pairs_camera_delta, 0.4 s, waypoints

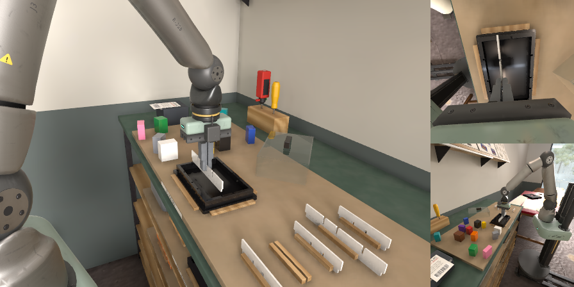R -23 51 700, -1 92 39, 90 -16 40, 2. Base. Camera 401, 1 -92 -39

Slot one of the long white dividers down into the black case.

position x=-2 y=+11 z=+5 grip=-2 | base forward=+0 left=+0 turn_left=+0.0
